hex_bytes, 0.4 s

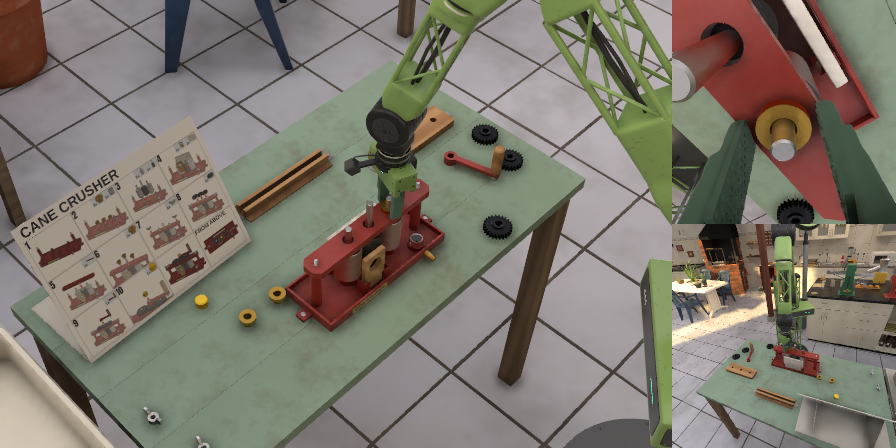R 115 1362 1272, -1 100 0, -42 0 91, 43. Base. Camera 1499, 0 74 67, 100 -1 0

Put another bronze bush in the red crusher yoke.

8408045FC8017FF8AD767800800800
